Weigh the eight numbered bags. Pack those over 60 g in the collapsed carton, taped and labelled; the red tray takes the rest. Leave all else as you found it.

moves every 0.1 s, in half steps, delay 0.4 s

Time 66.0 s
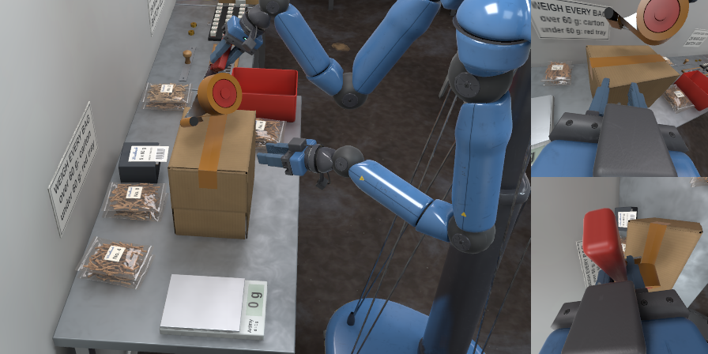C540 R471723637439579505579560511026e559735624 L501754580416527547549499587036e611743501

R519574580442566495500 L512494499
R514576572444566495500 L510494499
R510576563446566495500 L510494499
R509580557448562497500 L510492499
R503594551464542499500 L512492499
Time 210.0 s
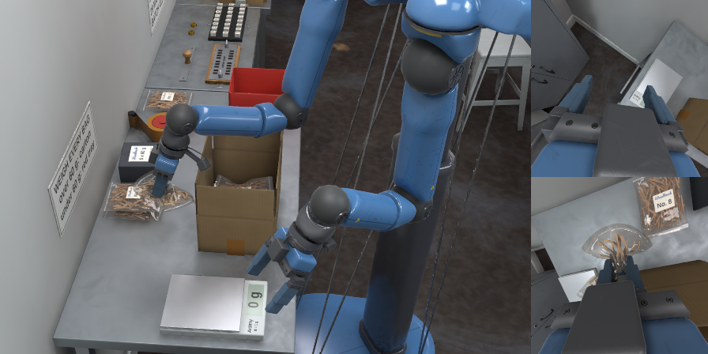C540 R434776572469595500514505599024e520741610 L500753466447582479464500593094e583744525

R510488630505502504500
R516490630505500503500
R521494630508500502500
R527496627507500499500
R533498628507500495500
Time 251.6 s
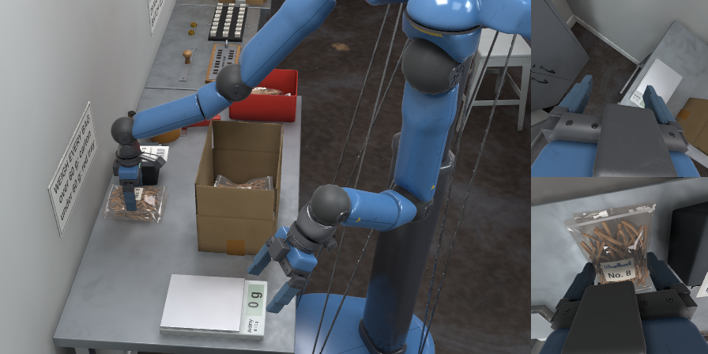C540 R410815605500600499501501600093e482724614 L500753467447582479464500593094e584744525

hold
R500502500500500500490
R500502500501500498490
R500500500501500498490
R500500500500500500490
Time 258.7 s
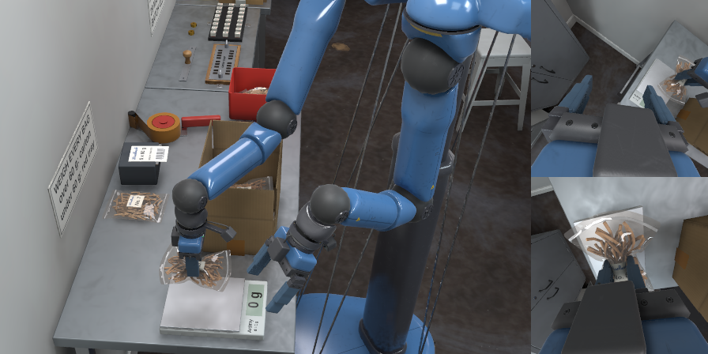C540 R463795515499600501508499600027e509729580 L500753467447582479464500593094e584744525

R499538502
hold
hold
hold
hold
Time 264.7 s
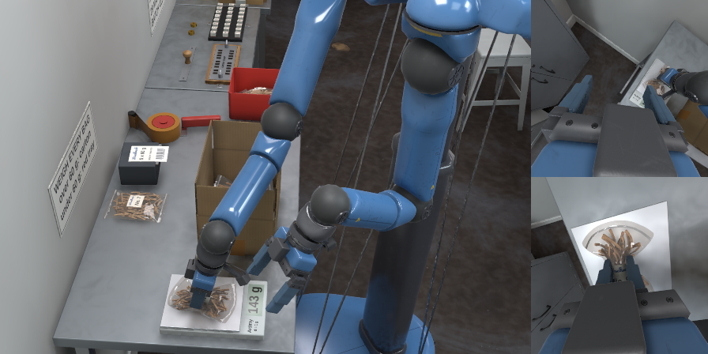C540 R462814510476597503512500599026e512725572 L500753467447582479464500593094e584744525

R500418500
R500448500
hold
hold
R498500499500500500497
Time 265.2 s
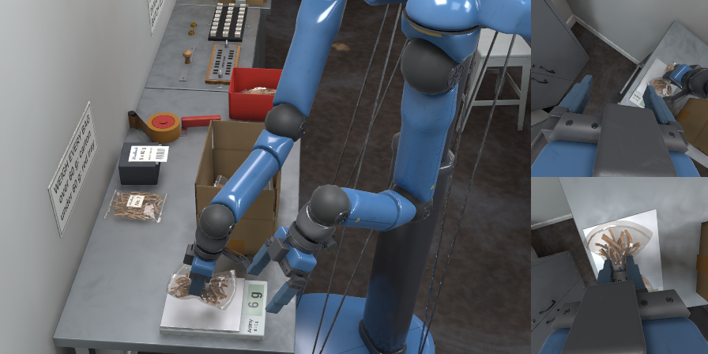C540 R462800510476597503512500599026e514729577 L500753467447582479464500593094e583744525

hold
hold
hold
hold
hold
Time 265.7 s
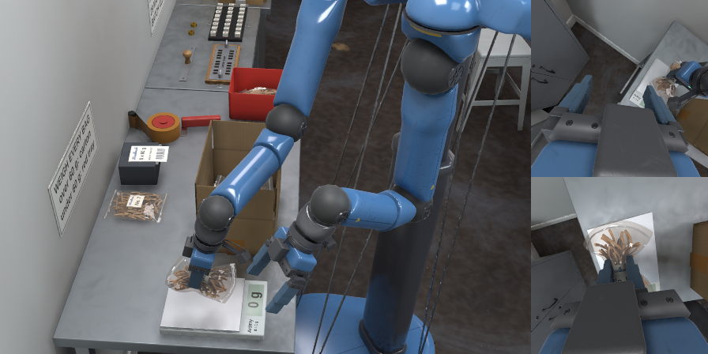C540 R461796510476597503512500599026e515729577 L500753467447582479464500593094e584744525

hold
hold
hold
hold
hold
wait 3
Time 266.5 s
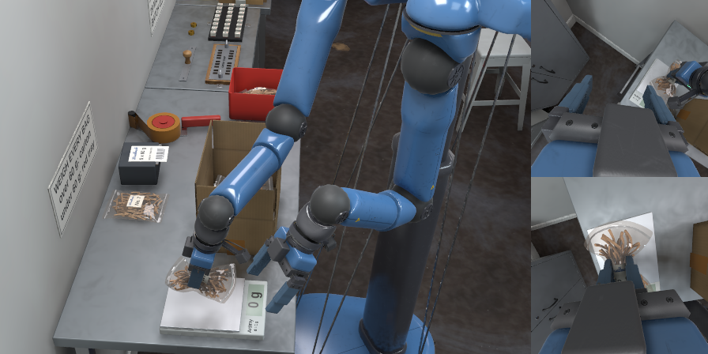C540 R462795510476597503512500599024e515729577 L500753467447582479464500593094e584744525

hold
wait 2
R499492502499500502500
R493456519494500508500
R483416539490500515500
R482394554490500520500
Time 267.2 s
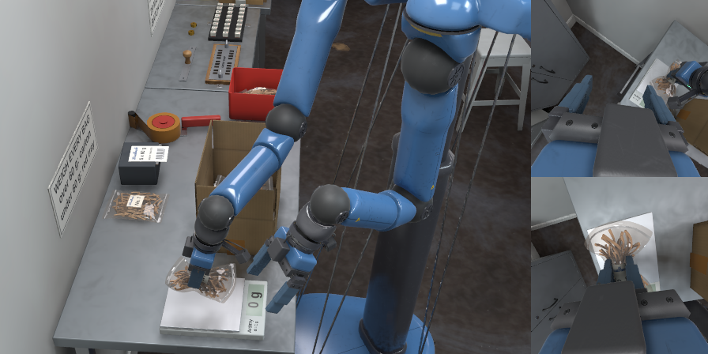C540 R462795510476597503512500599024e515729577 L500753467447582479464500593094e584744525

R484388559489500523500
R488390565489500528500
R491394572489502530500
R499400580489502530500
R507406586490502533500
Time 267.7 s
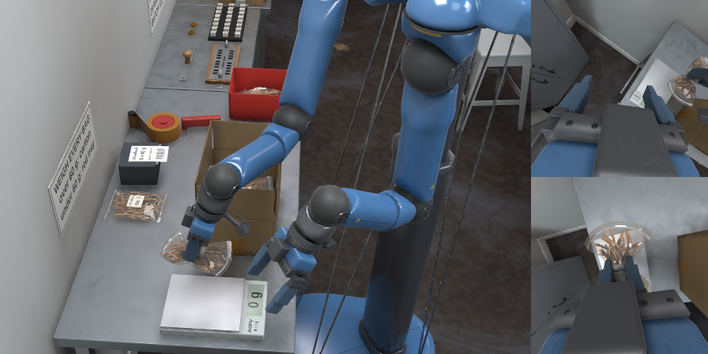C540 R458777518464593496511508599024e519735587 L500753467447582479464500593094e583744525

R518418594493504537500
R530432602495506538500
R543452608499506538500
R552474612506506534500
R561502608511504528500
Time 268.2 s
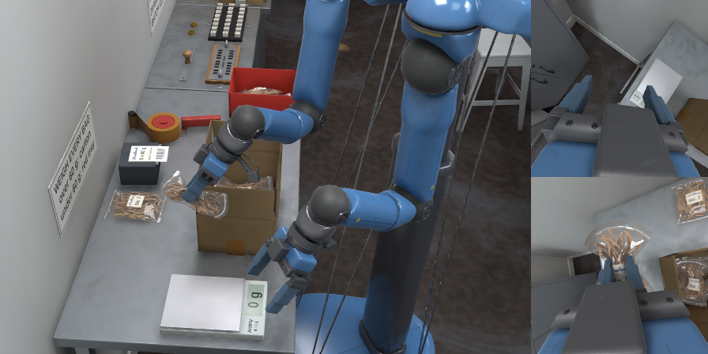C540 R458750539439578487508522597024e529742604 L500753467447582479464500593094e583744525

R566526602518504518500
R564556587527502495500
R559584571534500468500
R537598543525500445500
R513600513508500430500
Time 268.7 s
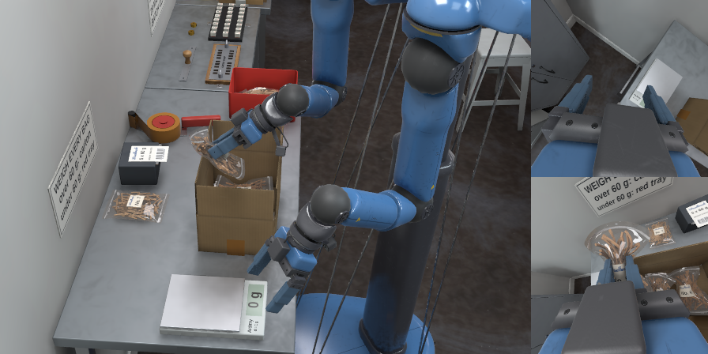C540 R472743568419558493505520598024e546743637 L500753467447582479464500593094e583744525

R503598499498500423500
R501594498495500424500
R501596498494500430500
R503600499494500439500
R502596501495500460500
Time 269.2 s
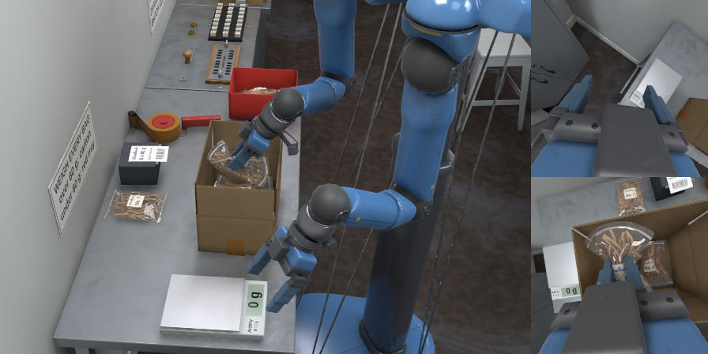C540 R482767581450586504508500600024e553740645 L500753467447582479464500593094e583744525

R502588501499500484500
R502574501
R504556502500500500536
R502532501
R500512500
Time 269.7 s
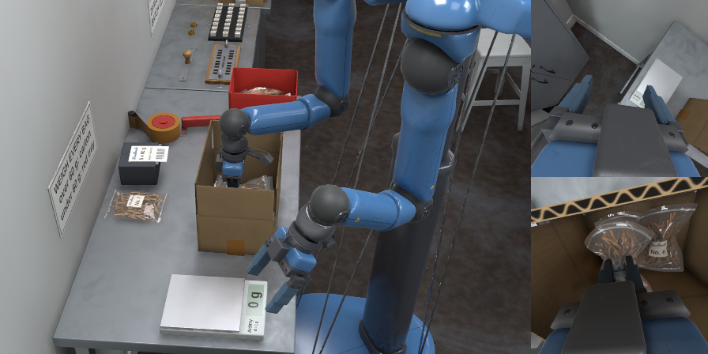C540 R482793581499600500507500600024e548744627 L500753467447582479464500593094e584744525

hold
hold
hold
hold
hold
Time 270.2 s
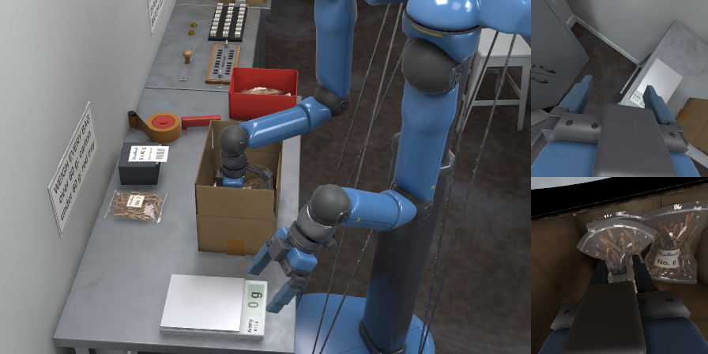C540 R482804581500600500507500600053e548744627 L500753467447582479464500593094e584744525

hold
hold
R498500499
hold
hold
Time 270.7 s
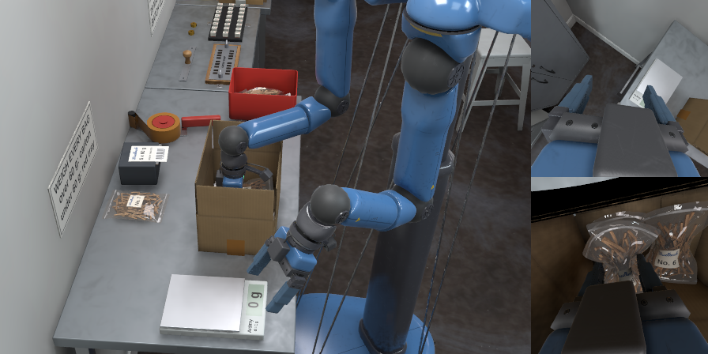C540 R482804581500600500507500600060e548744627 L500753467447582479464500593094e584744525

hold
hold
hold
hold
hold
hold
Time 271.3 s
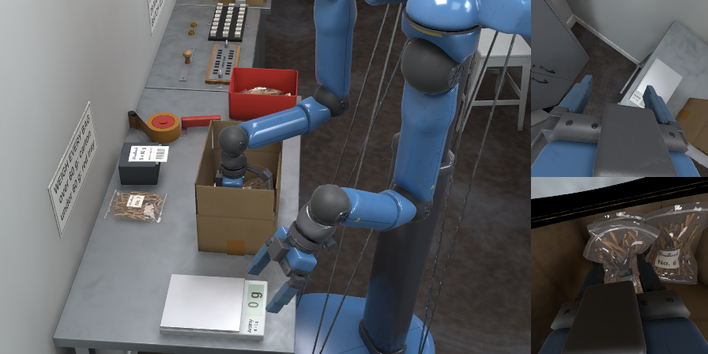C540 R482804581500600500507500600060e548744627 L500753467447582479464500593094e584744525

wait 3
R500452500500500500510
R500406500500500504534
R500388500502500523500
R500390500504500542500
R499400502506500561500
R501408503506500574500
R501412503506500579500
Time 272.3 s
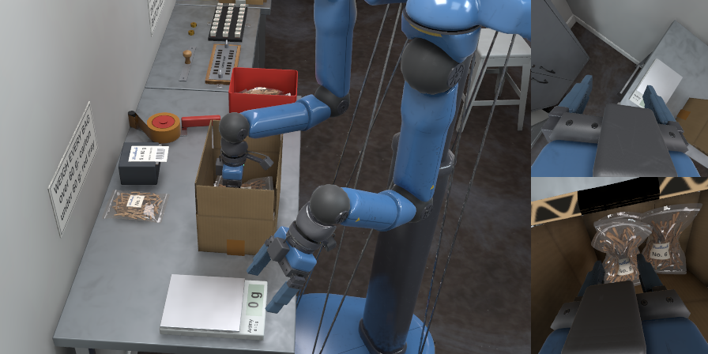C540 R482791581496600500507500600064e548744627 L500753467447582479464500593094e584744525

R493414501506500574500
R458432508507498541500
R422456517506498505500
R406476523508500484500
R404492522507500472500
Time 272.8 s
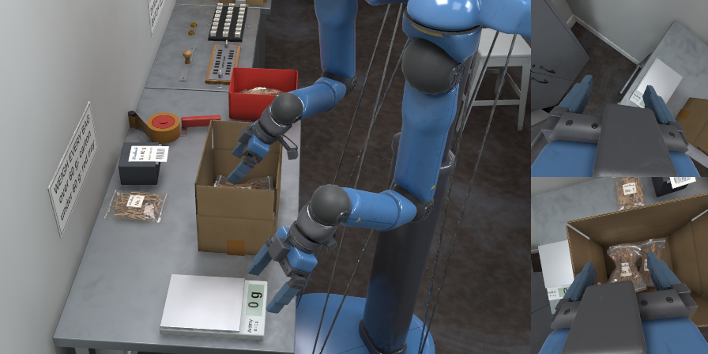C540 R482765581439579505508499600094e553740645 L500753467447582479464500593094e584744525

R403506521504500464500
R396526525500498460500
R390546528496498458500
R394564535495498464500
R404580535494498471500
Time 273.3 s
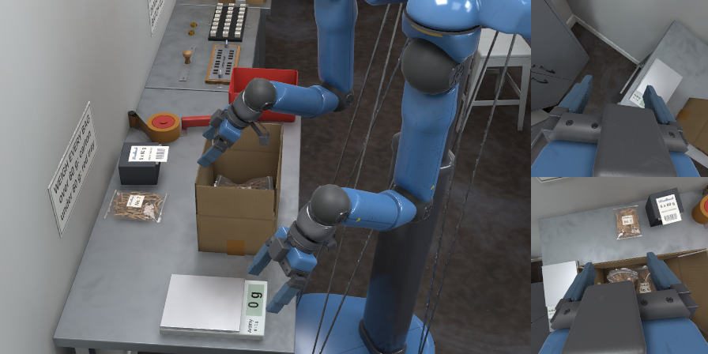C540 R461757586443581509506493600094e551743632 L500753467447582479464500593094e584744525

R422598537494498475500
R436608540494498481500
R454616544494498495500
R466618546496500509500
R484582532496500512500
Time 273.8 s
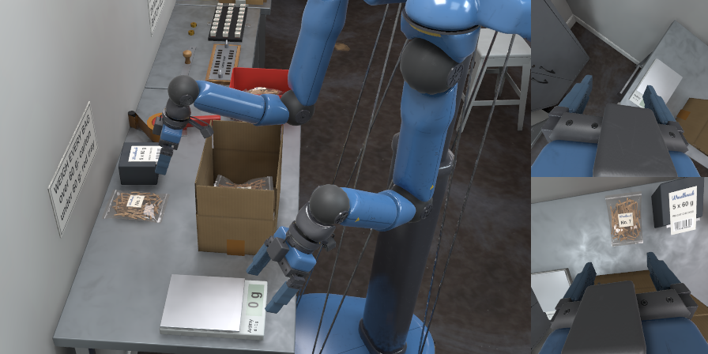C540 R433774595473596505502496600094e523743615 L500753467447582479464500593094e583744525

R496532512
R502506501
hold
hold
hold
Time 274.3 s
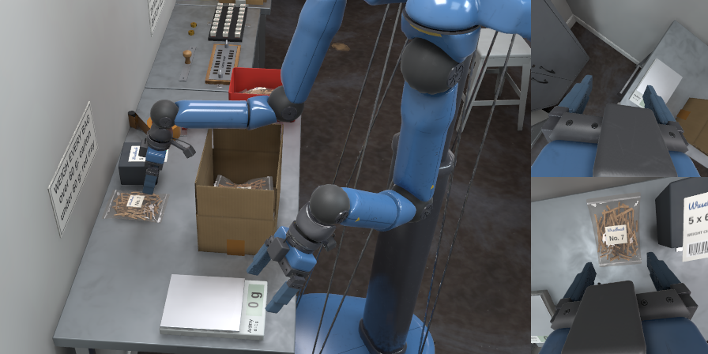C540 R423800605475597500501501600094e516741617 L500753467447582479464500593094e583744525

R469532500500506500500
R442564500500510500500
R443572499500510500500
R459570498500508500500
R479566498
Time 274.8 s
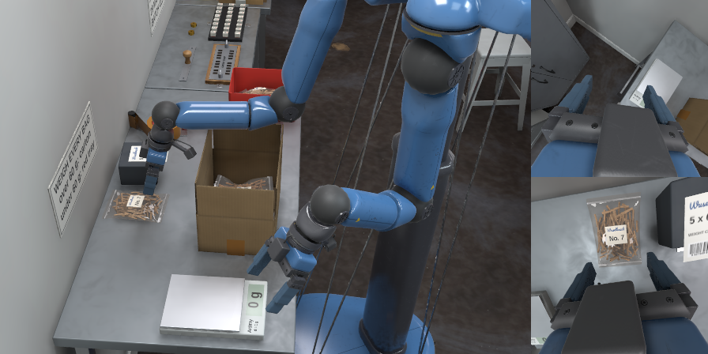C540 R422801605474597500501500600094e517741617 L500753467447582479464500593094e584744525

R496556500
R502532501
hold
hold
R502504501500500500490
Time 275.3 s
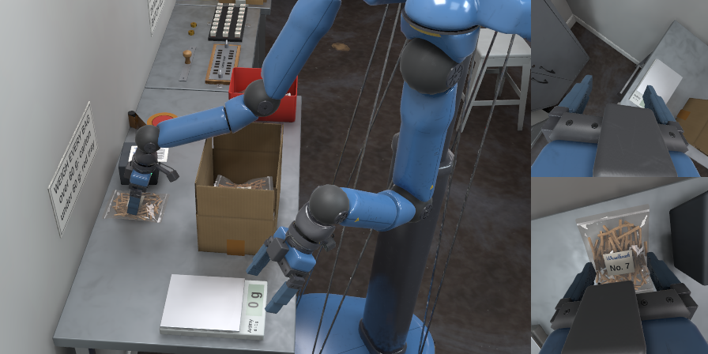C540 R411820605475597502508500600094e501735615 L500753467447582479464500593094e583744525

R502504501500500500490
R503502499501500498490
R503502499
R502502501500500500490
R500500500500500500490
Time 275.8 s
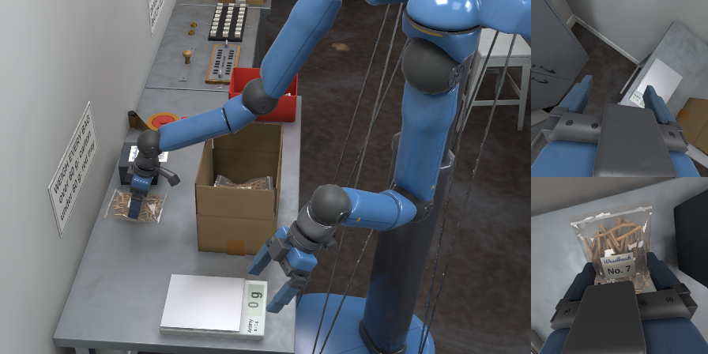C540 R411822605474596502508501600094e499735615 L500753467447582479464500593094e584744525

R500500500500500500490
R500500500500500500490
R500502500500500500490
R500502500500500500490
R500500500500500500490
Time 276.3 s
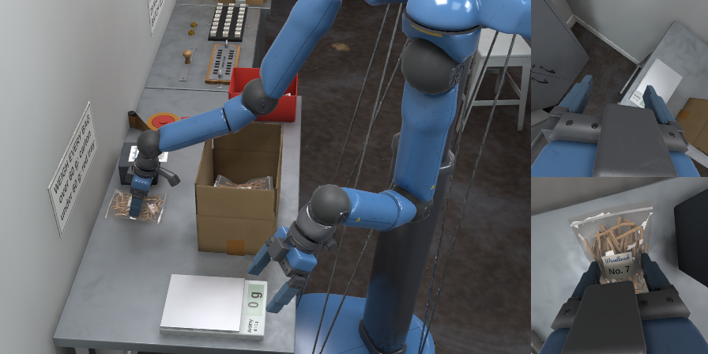C540 R411822605474597502508500600068e499735615 L500753467447582479464500593094e584744525

R500500500500500500490
R500500500500500500490
R500502500500500500490
R502502501500500500490
R500500500500500500490
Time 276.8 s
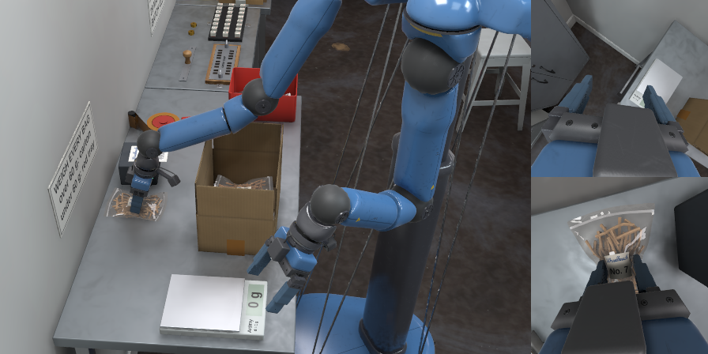C540 R411822605474597502508500600048e499735615 L500753467447582479464500593094e584744525

R500500500501500498494
hold
R502494501
R506460501
R513422500
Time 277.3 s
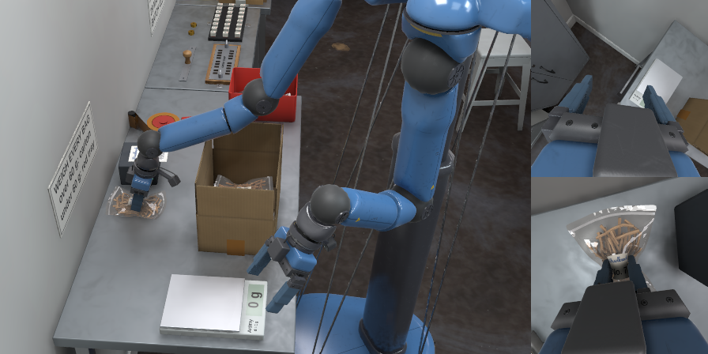C540 R411823605474596502508500600028e499735615 L500753467447582479464500593094e584744525

R517404497
R514424498
R507464499
hold
hold
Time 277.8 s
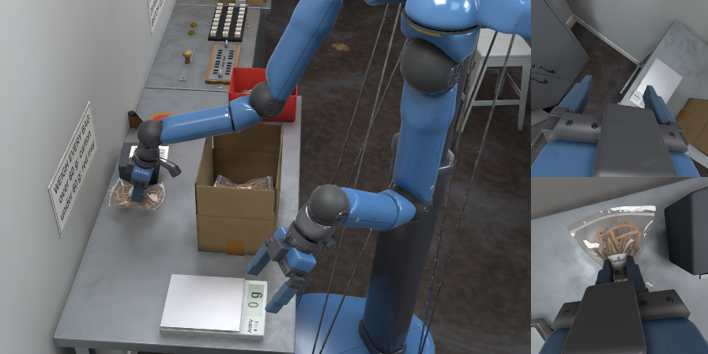C540 R413811605474597502508500600027e504737615 L500753467447582479464500593094e583744525

R497500501
hold
hold
hold
hold
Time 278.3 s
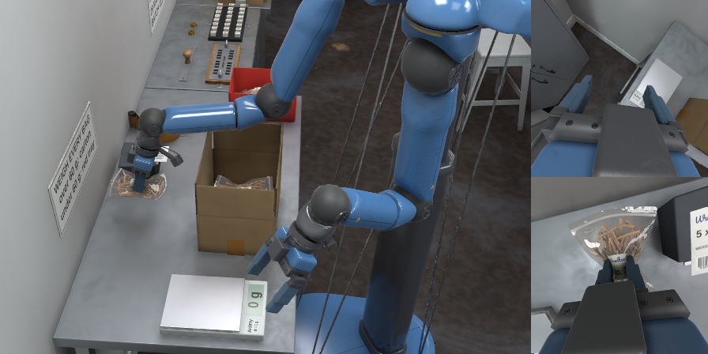C540 R414804604475597502508500600027e508738616 L500753467447582479464500593094e584744525

hold
hold
R503490499
R505480498
R504484500
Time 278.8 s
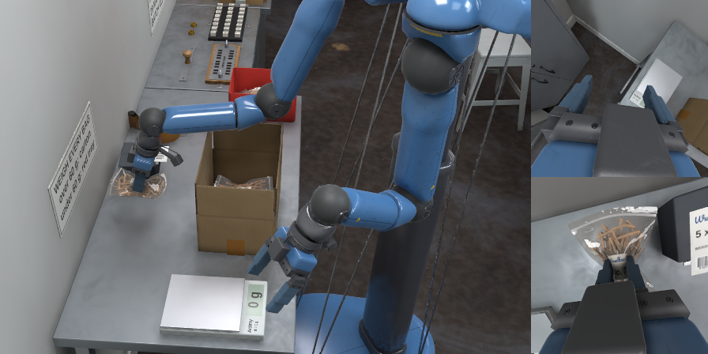C540 R414804604474597502508500600027e508738616 L500753467447582479464500593094e584744525

hold
hold
hold
R500498500
hold
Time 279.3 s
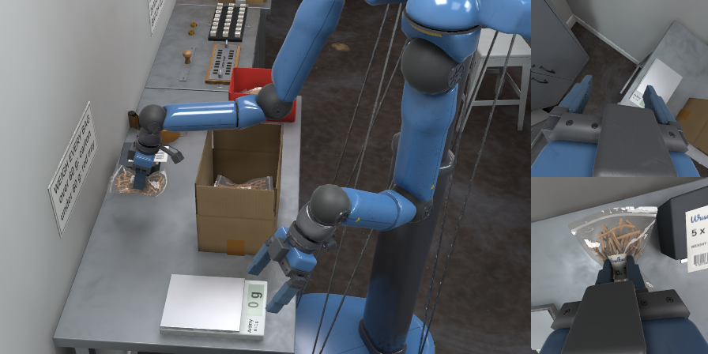C540 R415802604474597502508500600027e509739616 L500753467447582479464500593094e583744525

hold
hold
hold
R500500500
hold
hold
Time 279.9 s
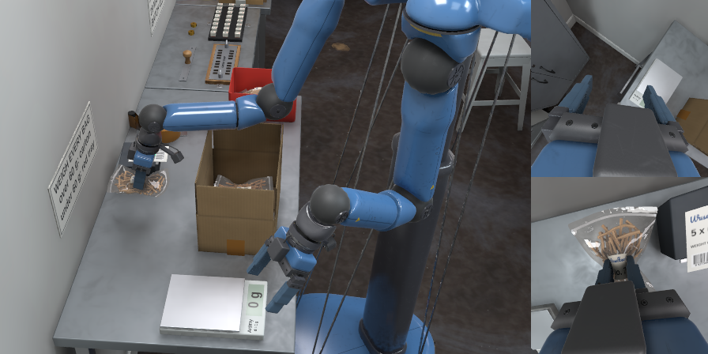C540 R415802604474597502508500600027e509739616 L500753467447582479464500593094e583744525

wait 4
R510460458
R522424415499500502500
R534418394
R543428390
R549440383
R554454382
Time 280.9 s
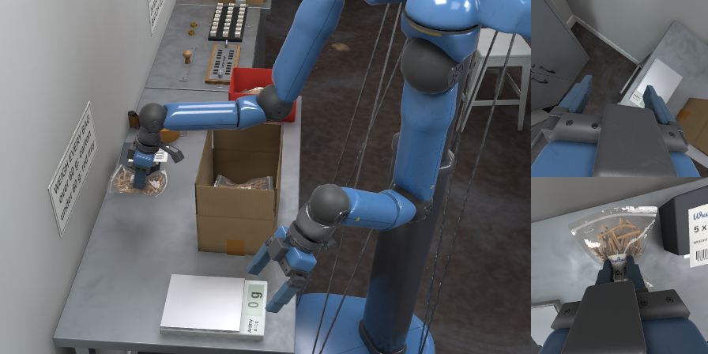C540 R416796598474597502508500600027e509739615 L500753467447582479464500593094e584744525

R558468382
R563478382497500501500
R567490382
R573500384
R574512385
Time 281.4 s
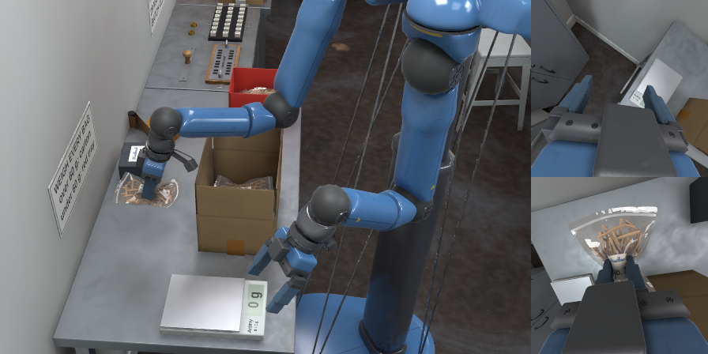C540 R429780567473596502508500600027e512739607 L500753467447582479464500593094e584744525

R574522387
R574534391
R571546397
R564566411501500498500
R553584428
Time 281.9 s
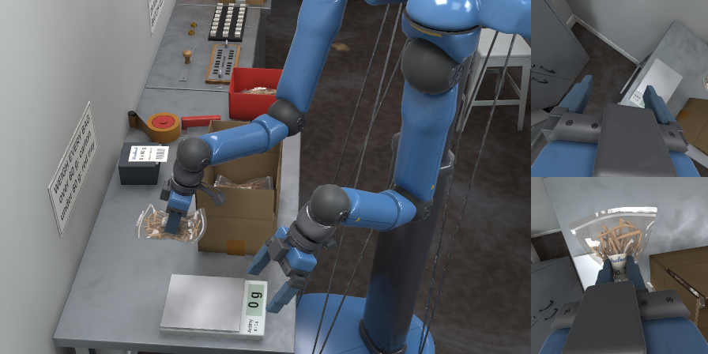C540 R448780536473596502508501600027e516737595 L500753467447582479464500593094e583744525

R532582458
R511574487
R500568500
R498564504499498497539
R499538502
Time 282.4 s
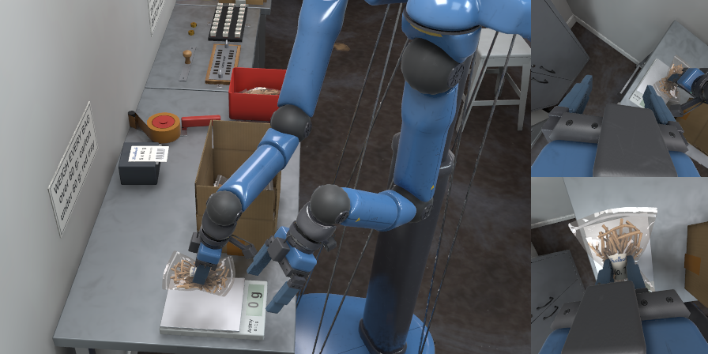C540 R465797512473596503509499600027e518732581 L500753467447582479464500593094e584744525

hold
hold
hold
hold
hold
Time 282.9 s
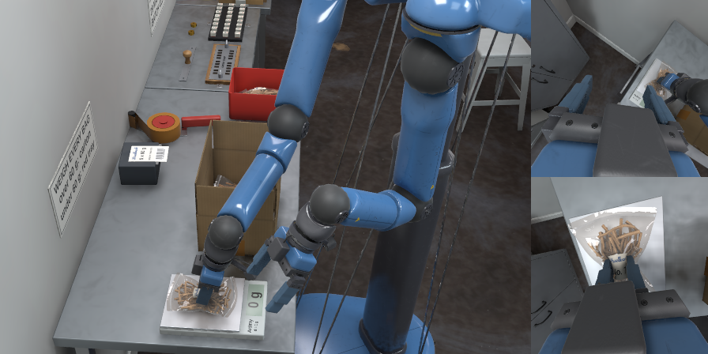C540 R465812511475597502508500600027e516729577 L500753467447582479464500593094e584744525

hold
R500496500
R500476500
R506454501500500500528
R539450506499502488500
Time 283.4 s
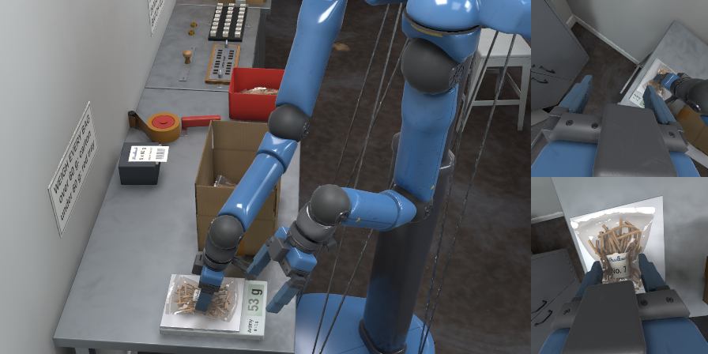C540 R466811511474597502508500600066e516729577 L500753467447582479464500593094e584744525

R579460512498500477500
R607480517498500468500
R614498518498500463500
R575504510499500475500
R527504504
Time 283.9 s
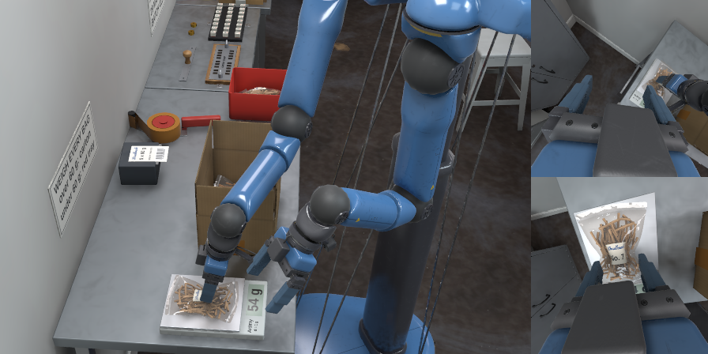C540 R471803512480598501508500600066e518732580 L500753467447582479464500593094e583744525

hold
hold
hold
hold
hold
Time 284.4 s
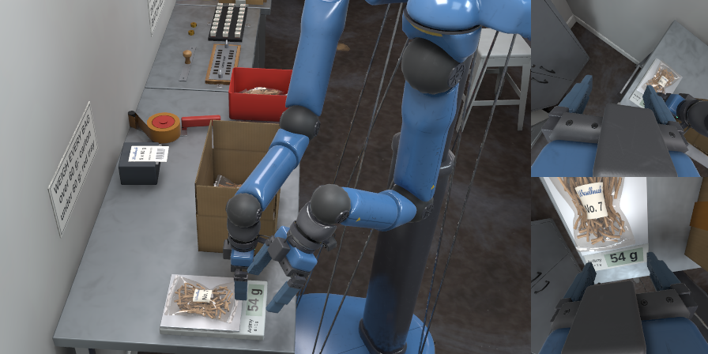C540 R490802515499600500508500600094e524736587 L500753467447582479464500593094e584744525

R453502497500500509500
R403506493501500521500
R385506490502500523500
R388510492502500523500
R401520493503500521500
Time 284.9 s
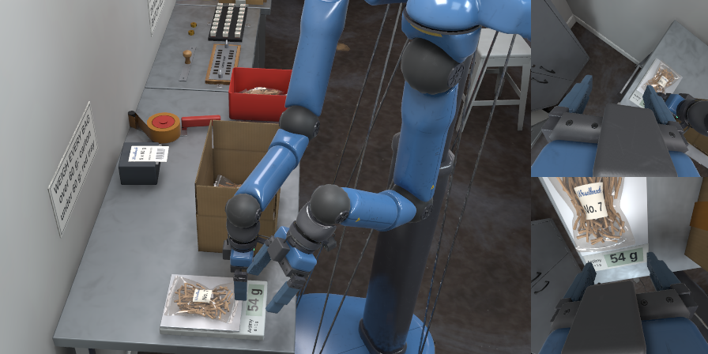C540 R489802515499600500508500600094e523736587 L500753467447582479464500593094e583744525

R422532495502500519500
R456544498
R487552500
R498534499499500502500
R500512500
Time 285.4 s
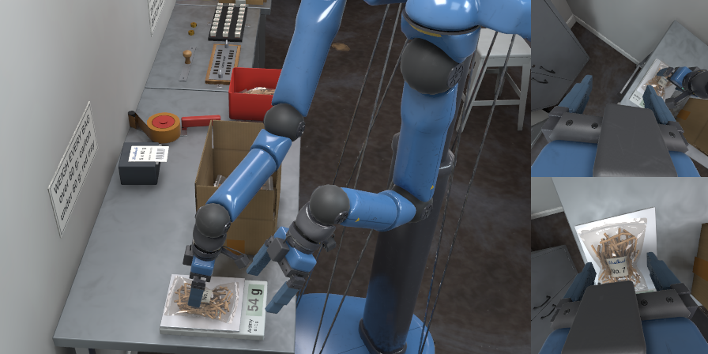C540 R460806512479598502508499600094e514729578 L500753467447582479464500593094e584744525

hold
R502500501500500500490
R500500500500500500490
R500500500500500500490
hold
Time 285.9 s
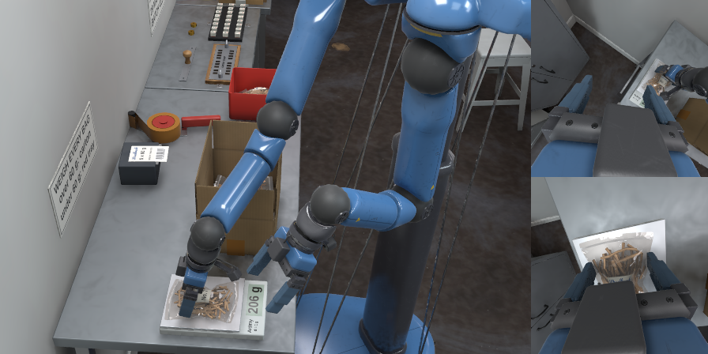C540 R456814512476597502508500600094e509724573 L500753467447582479464500593094e584744525

hold
R502500501500500500490
R502500501500500500490
R500500500500500500490
R500500500500500500490
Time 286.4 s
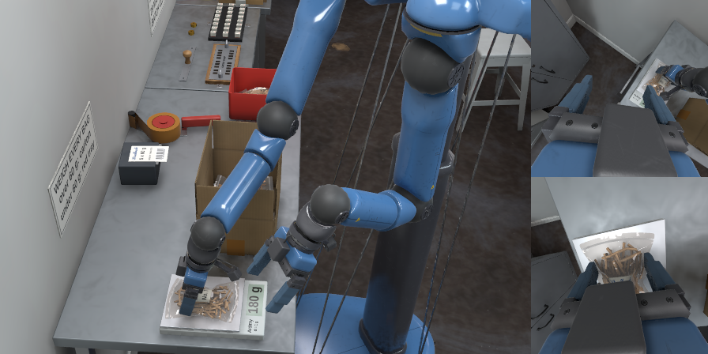C540 R456814512476597502508500600084e509724573 L500753467447582479464500593094e584744525

R500500500500500500490
R500500500500500500490
R500500500500500500490
R500500500500500500490
R500500500500500500490
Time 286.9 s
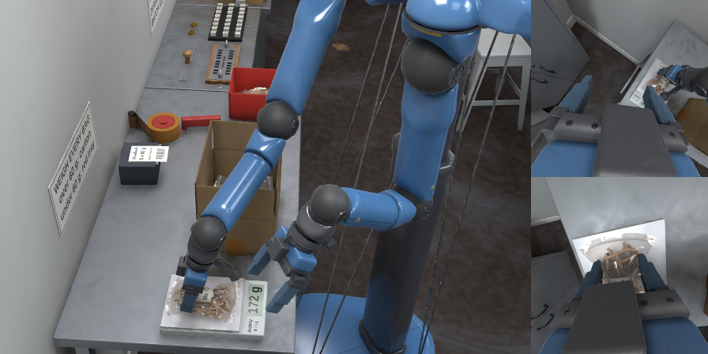C540 R457814512476597502508500600058e509724573 L500753467447582479464500593094e584744525

R500500500500500500490
R500500500500500500490
R499500502500500500490
R499500502500500500492
hold
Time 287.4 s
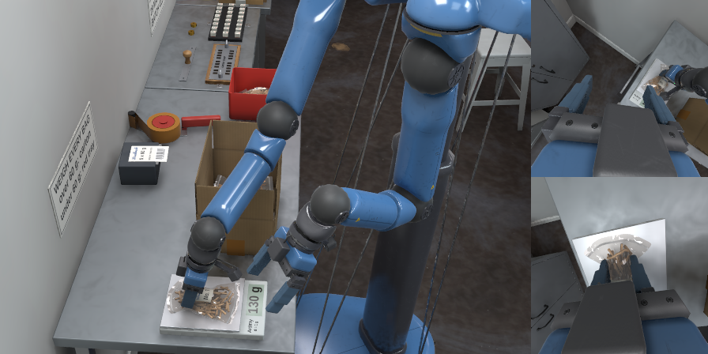C540 R457814512476597502508500600038e509724573 L500753467447582479464500593094e584744525

hold
hold
hold
hold
hold
